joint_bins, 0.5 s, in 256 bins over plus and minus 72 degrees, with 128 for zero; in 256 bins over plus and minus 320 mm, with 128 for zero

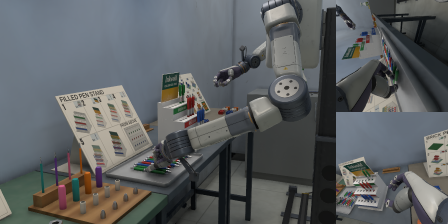R joints 15 97 -56 129 -119 -6 -104, 390 -250 1072, 5 82 -57, 99 -11 -8, 30, tips 15 24 124, 24 69 126, 7 69 125, -10 40 66, -22 39 60. L joints -19 43 5 80 -61 49 15, 439 422 843, 82 -1 -57, 1 100 0, 7, tips 15 -31 124, 16 -62 125, 6 -44 74, -10 -40 66, -21 -40 59. Torso joints 845. Base. Camera -65 1373 1221, 41 -89 -17, -91 -42 -1

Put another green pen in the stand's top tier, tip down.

128 128 128 128 128 128 128 82 128 128 128 128 128 128 128 128 128 128 128 128 128 128 128 130 127 128 123 129 131 125 0 128 126 128 129 131 128 128 128 128 128 128 128 128 128 128 128 128 128 128
